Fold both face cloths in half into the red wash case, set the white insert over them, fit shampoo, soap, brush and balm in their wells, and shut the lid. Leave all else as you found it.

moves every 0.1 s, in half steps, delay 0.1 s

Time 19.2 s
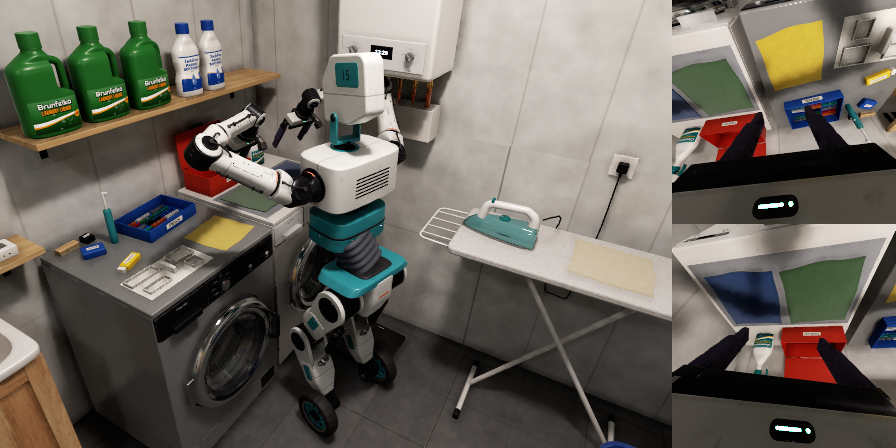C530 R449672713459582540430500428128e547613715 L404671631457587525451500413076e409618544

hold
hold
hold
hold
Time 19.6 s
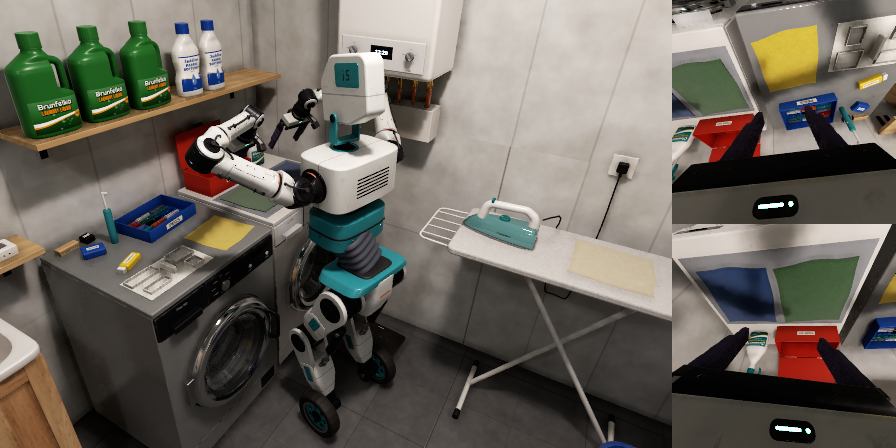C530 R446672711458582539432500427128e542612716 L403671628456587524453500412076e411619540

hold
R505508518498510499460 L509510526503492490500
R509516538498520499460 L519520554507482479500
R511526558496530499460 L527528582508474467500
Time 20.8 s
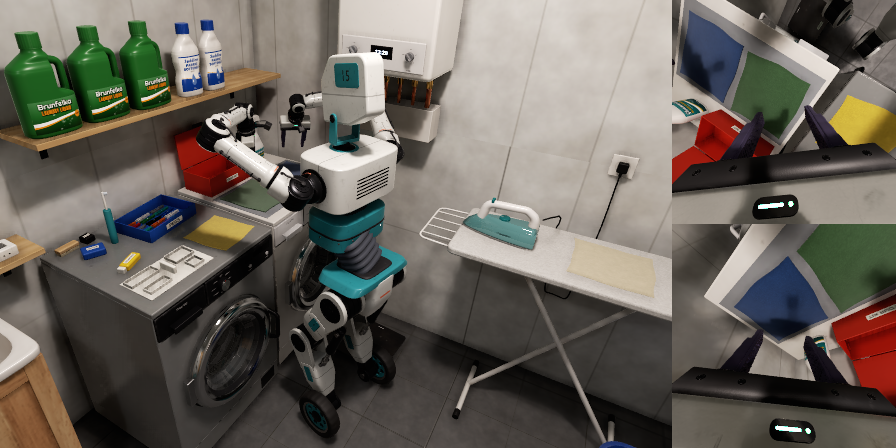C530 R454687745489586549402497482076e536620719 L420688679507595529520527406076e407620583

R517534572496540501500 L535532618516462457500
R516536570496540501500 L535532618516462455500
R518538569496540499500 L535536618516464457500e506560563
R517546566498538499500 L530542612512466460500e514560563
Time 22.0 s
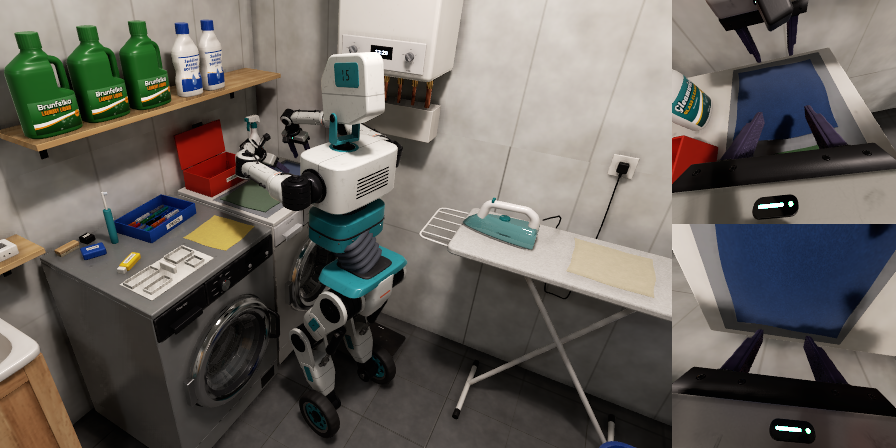C530 R463720785523590537414501551076e511650719 L439719745541564565584500446076e423664627

R498504506502502501500
hold
R498500499
hold
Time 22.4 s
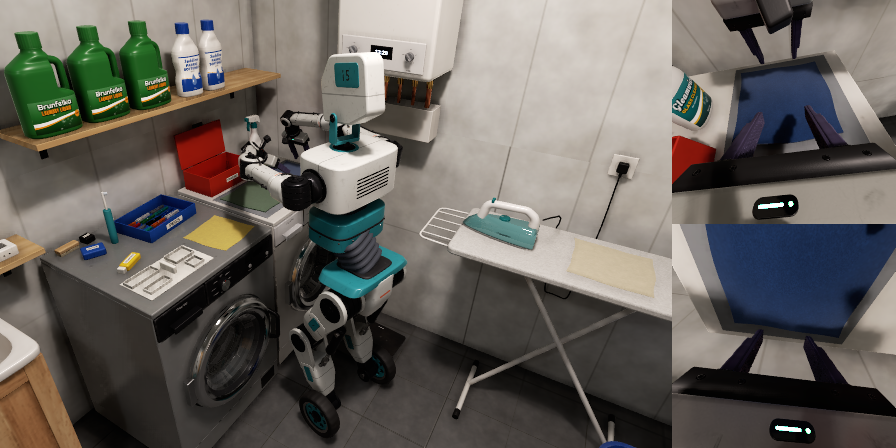C530 R463721786523590537415501553076e508654717 L439720747541563566585500448076e426667629

hold
R499518502503498499500 L499522502
R499538504505498497500 L497542501
R499548504507500498500 L499548502
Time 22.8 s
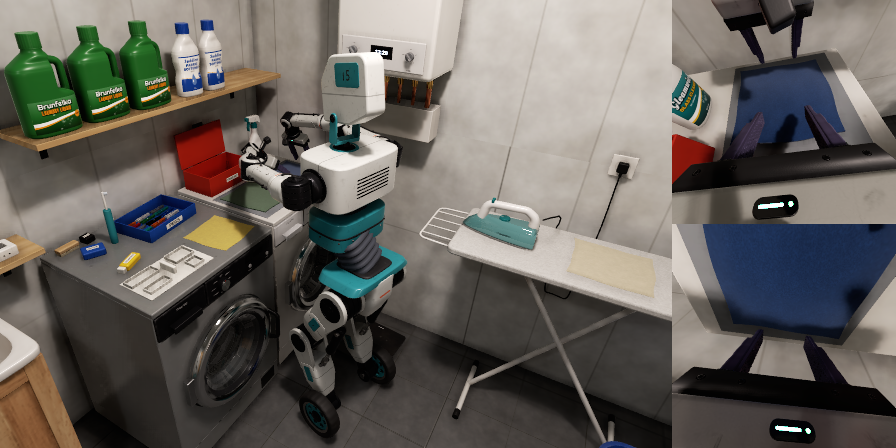C530 R463724786524589539414500552076e508654717 L439723747541563566585500448076e427668629

R497540503507500498500 L497540501
R499522502 L500524500
L498508499499498502500
R500500500
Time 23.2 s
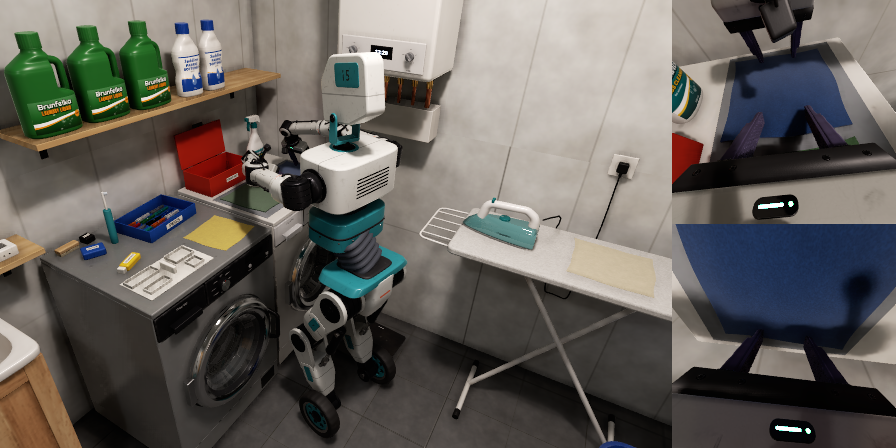C530 R463731787525587542415500552076e507659717 L439730747541563566585500448076e430673631

hold
hold
R500502500 L498504499
R500506500 L500506500
R500508500 L502508501
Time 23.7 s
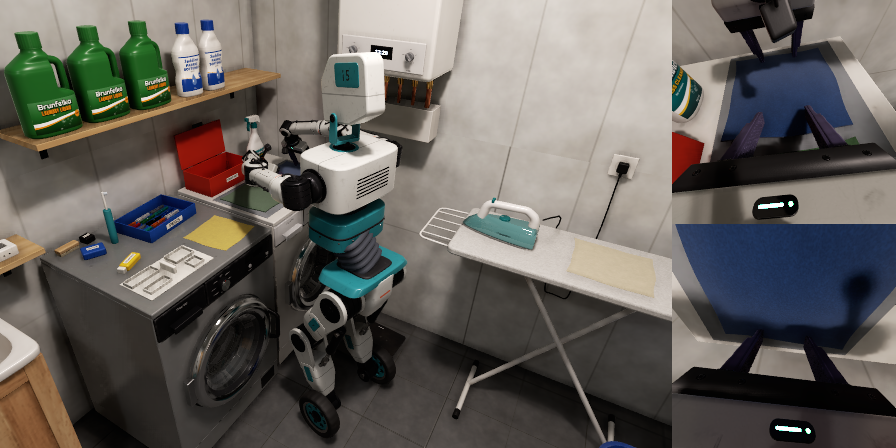C530 R463731787525587542414499552076e507658717 L439730747540563566586500448076e430673631

R500508500 L500510500
R500510500 L500512500
R500512500 L500512500
R500512500 L502512501
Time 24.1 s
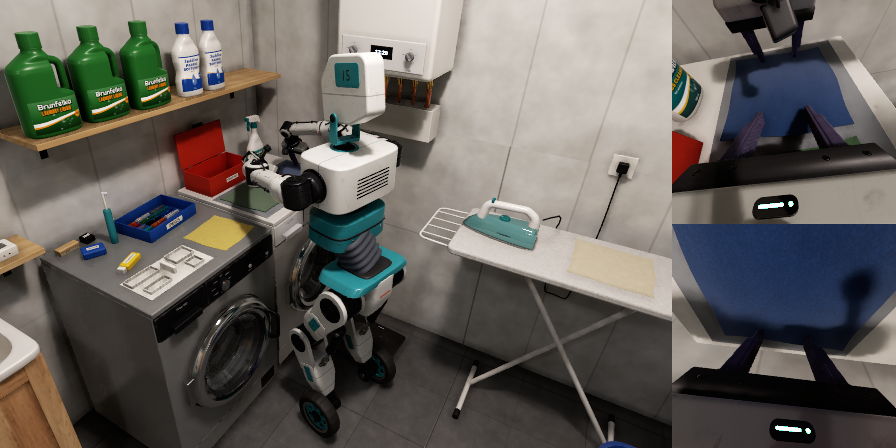C530 R463732787525587542415499552076e507659717 L439731747540563567586500448076e431674631

hold
hold
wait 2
R500512500498498499490 L500514500497502501490
R500512500498498499490 L500514500497502501490
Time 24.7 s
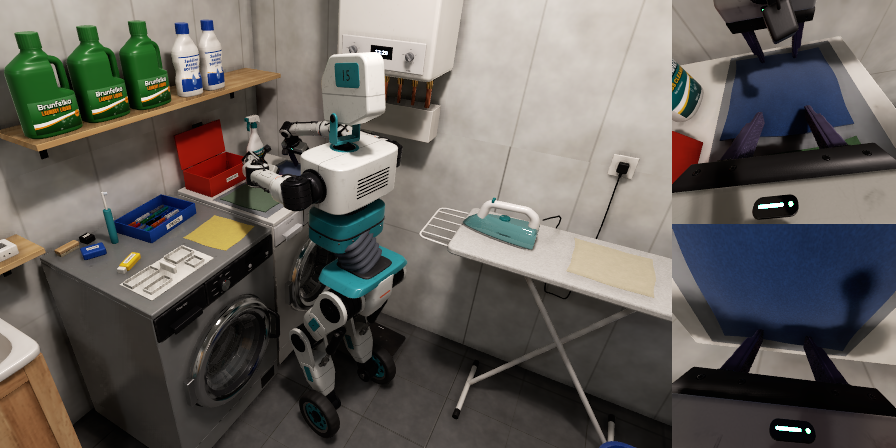C530 R463732787525587542414499552076e507660717 L439731747540563567586500448076e431674631

R500512500498500499490 L502512501499500502490
L499512502499500502490
R500512500498500499490 L497512501497500501490
R500512500498500499490 L497512501497500501490
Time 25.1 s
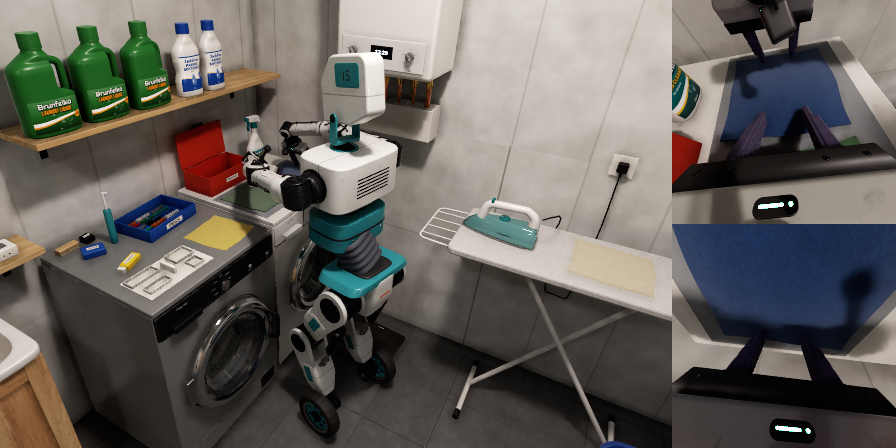C530 R463732787525587542414499552067e507660716 L439731747541562567585500448067e431674631

R500512500498500499490 L497514501499500502490
hold
R503512499498500499490 L497512501497498501490
R503512499498500499490 L497512501497498501490
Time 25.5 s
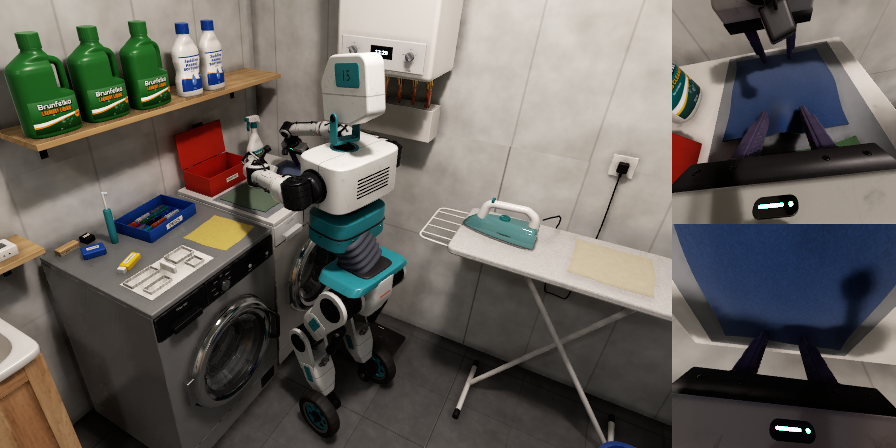C530 R463732787524587542414499552058e507660716 L439731747541562567585500448058e431674631

R503512499498500499490 L497512501499500502490
R501512498498500499490 L497512501499500502490
L497512501497500501490
R500512500496500499490 L497512501497500501490
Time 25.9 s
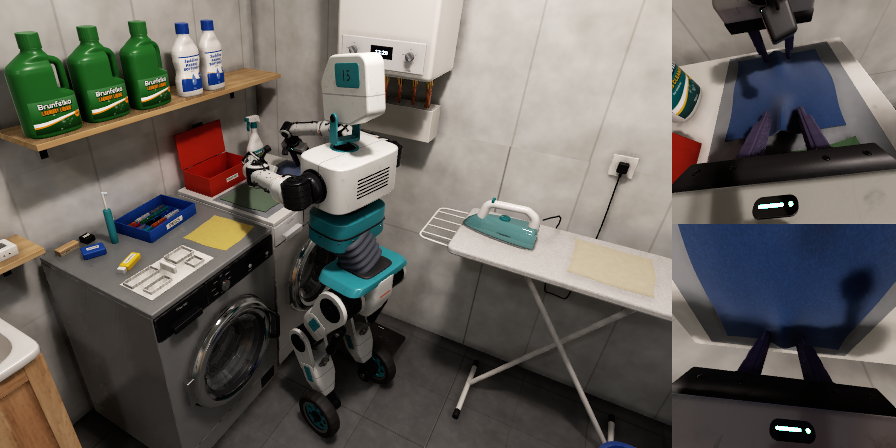C530 R463732787524587543414499552048e507659717 L439731747541562567585500448049e431674631

R500512500496500499490
R503512499498500499490 L496512501499500502490
R503512499498500499490 L496514501499500502490
R502512501499500497490 L496512501497498501490
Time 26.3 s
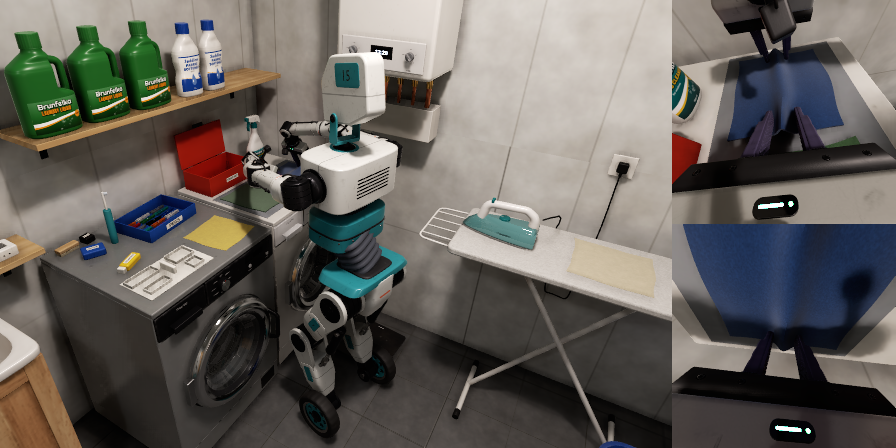C530 R463732787524587542414499552039e507660717 L439731747541562567585500447039e432674631

L496512501497498501490
R503512499498500499490 L496514501497500503490
R503512499498500499490 L496512501499500504490
R503512499498500499490 L496512501499498502490
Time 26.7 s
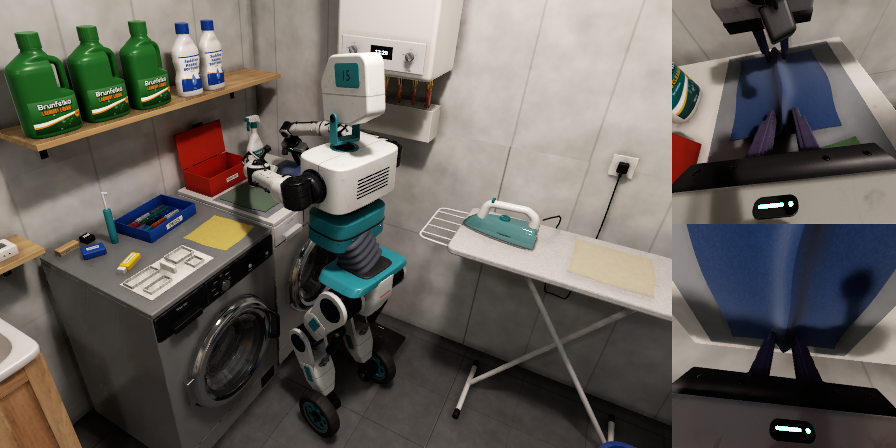C530 R463732787524587542414499552029e507660717 L439731747541562566585500448030e432674632

R503512499499500497490 L496512501497498501490
R503512499498500499490 L496512501497500501490
R503512499496500499494 L496512501497500501490
R503512499496500499494 L496512501497498501490
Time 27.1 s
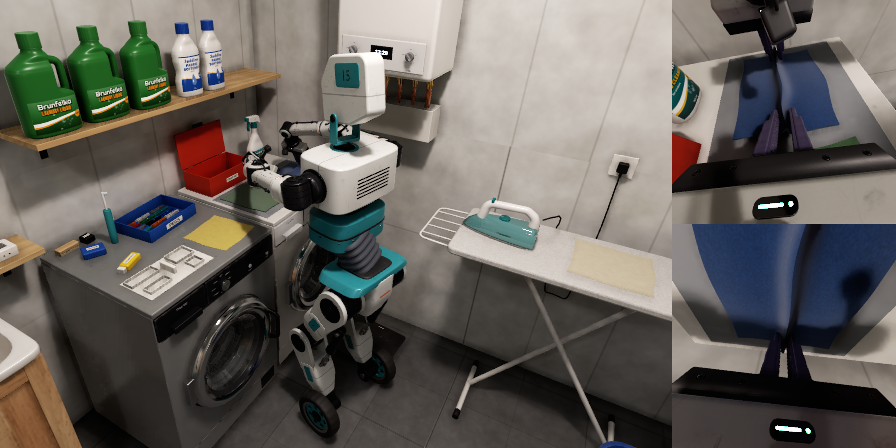C530 R463732787524587543414498551006e507659717 L439731747541562567585500448012e432674631

L498512499499500502494
L498512499499500502495
hold
R503512499499500497490 L498512499
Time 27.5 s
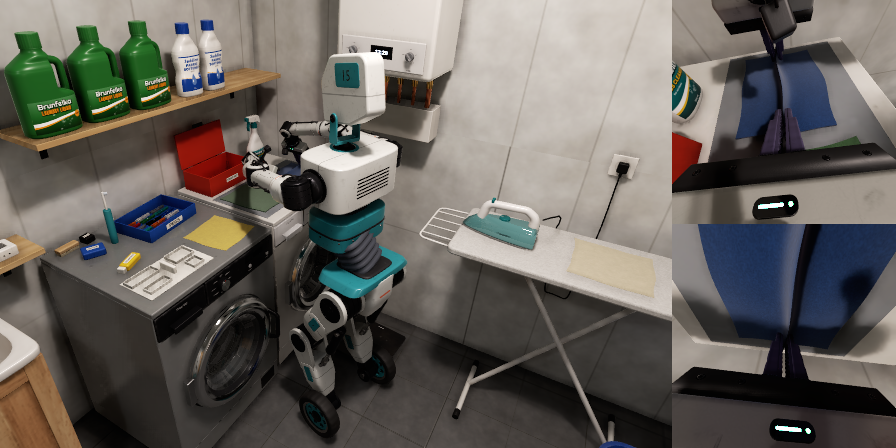C530 R463732787524587542414499551006e507660717 L439731747541562567585500448006e431674631

hold
L498512499497500501490
hold
hold
hold
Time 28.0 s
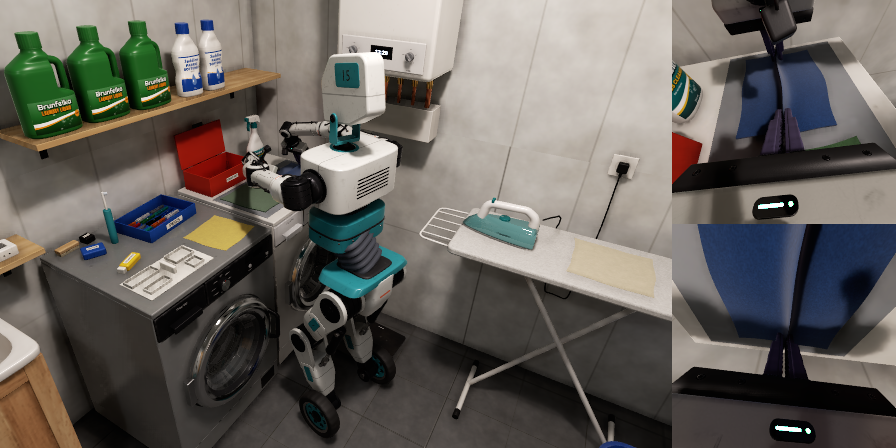C530 R463732787524587543414499551005e507660716 L439731747541562567585500448005e431674631

hold
R497484495 L493486496
R492456491 L488456492
R487424490 L483424488
R482410484499500502500 L480410483
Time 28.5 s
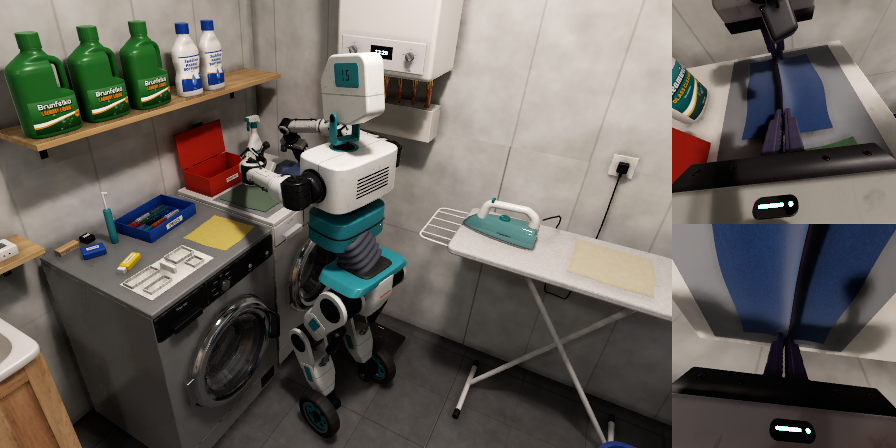C530 R461725786525587542414500551005e507657716 L437725746540563567586500448005e427671629

R475412480499500504500 L471412480499500504500e464436474
R467422473499500510500 L462420475496500511500
R452432464496500526500 L447430467495498528500
R440440456495498544500e566436531 L435438459492496546500
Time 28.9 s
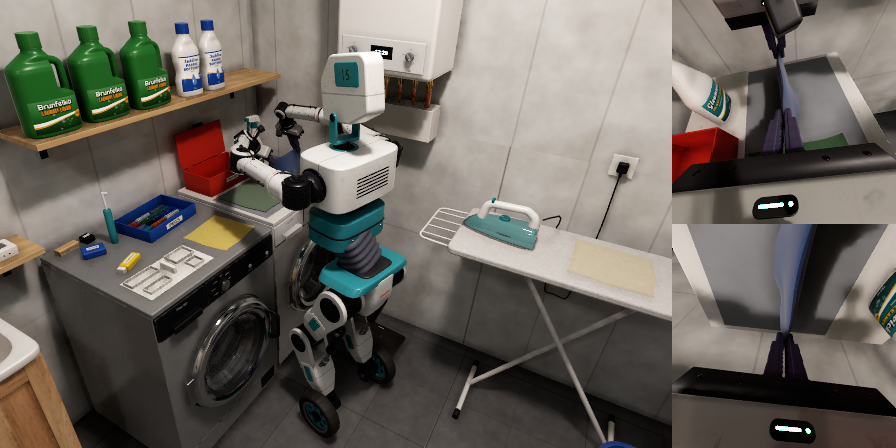C530 R454707780519589541414494551005e506647715 L430706741535567566586506449005e419658624

R431444447494496555500e581442536 L424444453489496555500
R426448441491496556500e577458528 L417448449489496555500
R422448440492496554500e564476522 L415450449489496555500
R425450443492496552500e557488520 L417452449490494553500
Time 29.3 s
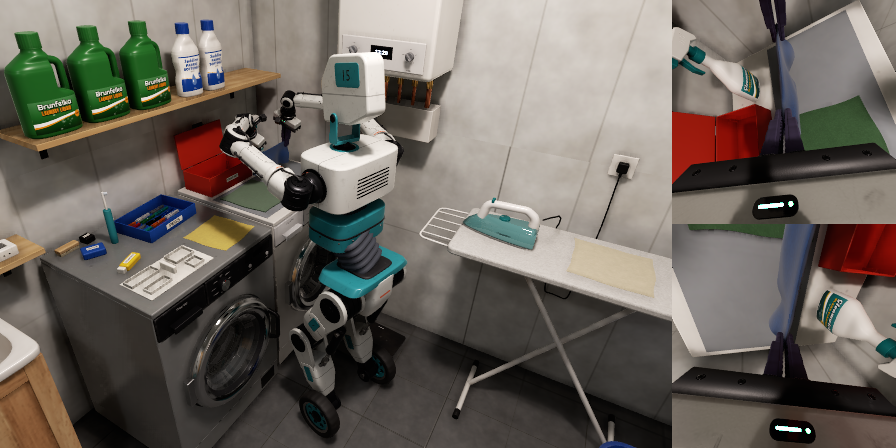C530 R439695769483592536421465550005e521636721 L413694731504579562579535450005e415638615

R443456455493498544500 L433458458493494544500
R460468469494498532500 L453468471494496532500
R477484487497498518500 L473486485495498517500
L491498495
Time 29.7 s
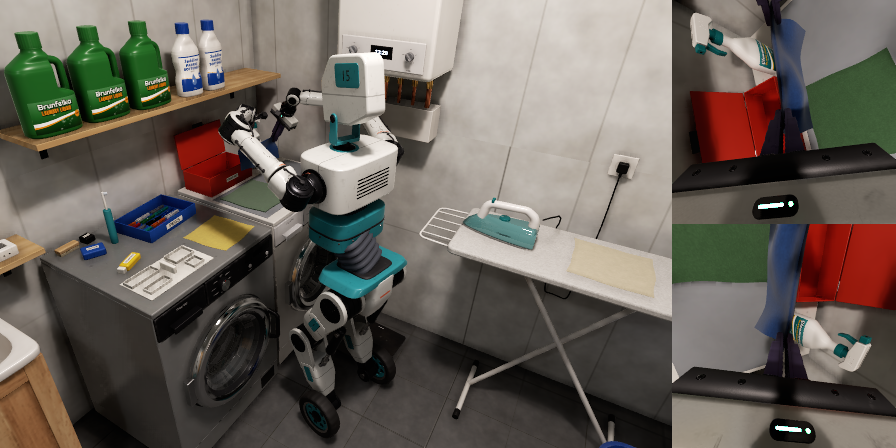C530 R428686759458585532432447550005e530634724 L400685723480579558568554450005e418624609

hold
L500502500499500502500
R501500503
hold
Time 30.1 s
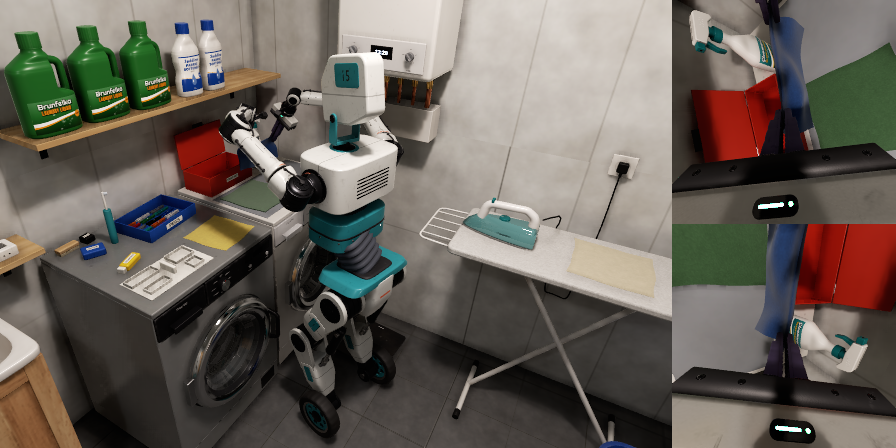C530 R428686759457585531432447550005e530634724 L400685723479579557567554450005e418623610

B500500503
B500500514
B500500530
R499502502 L495500496 B500500541
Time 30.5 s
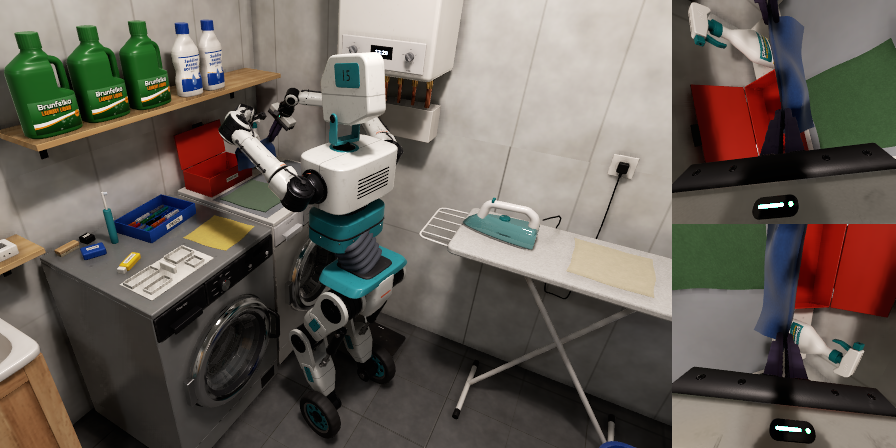C530 R423686756456585530431447548005e528634724 L397685719477579556568554451005e418623608

B500500541
R499500502 B500500528
R503500505
R506500508 L503502503
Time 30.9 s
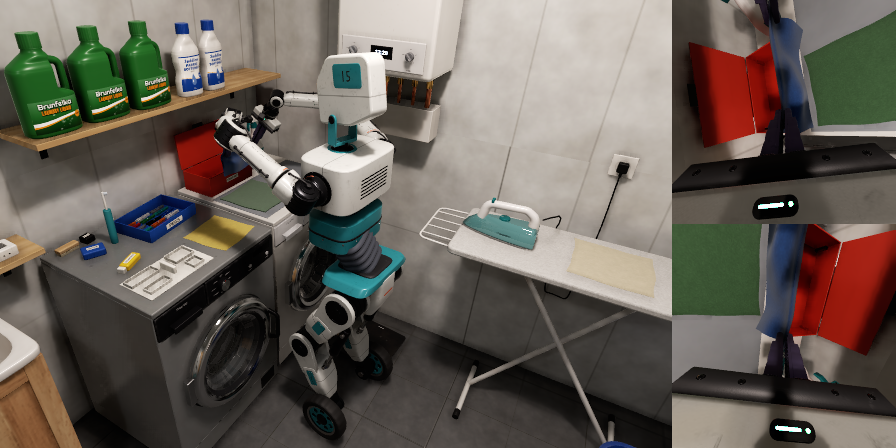C530 R407686745453585525426447541005e514634724 L385685705472579554573554459005e418623596

hold
hold
hold
R500500500500500500500 L500500500
